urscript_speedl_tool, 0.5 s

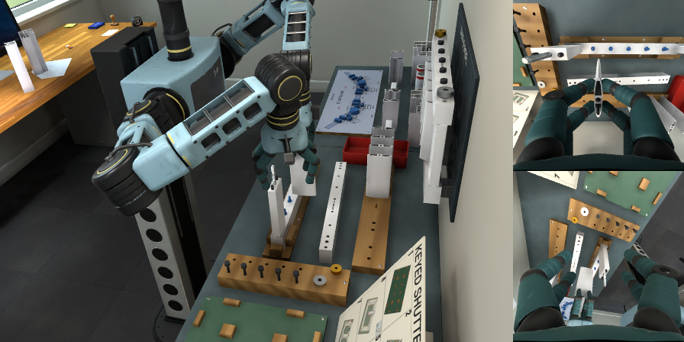R 6 516 748, -1 99 17, -100 0 -7, 69, tips 19 -43 131, 19 43 131, -19 43 131, -19 -43 131. L 49 595 959, 1 100 0, 29 0 96, 3, tips 19 9 130, 19 -10 131, -19 -10 130, -19 9 130. Base. Camera 834, -6 56 83, 99 10 0

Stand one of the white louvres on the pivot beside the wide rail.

speedl(in_tool([0.000, 0.000, 0.000, 0.00, 0.00, 0.00]), a=5) # right
rq_move(96) # right
set_thumb([0.000, 0.000, 0.000]) # right
set_index([0.000, 0.000, 0.000]) # right
set_middle([0.000, 0.000, 0.000]) # right
set_ring([0.000, 0.000, 0.000]) # right
speedl(in_tool([0.053, 0.001, 0.067, 0.00, 0.00, 0.00]), a=5) # left
rq_move(255) # left
set_thumb([0.000, 0.000, 0.000]) # left
set_index([0.000, 0.000, 0.000]) # left
set_middle([0.000, 0.000, 0.000]) # left
set_ring([0.000, 0.000, 0.000]) # left
set_base([0.000, 0.000, 0.000])
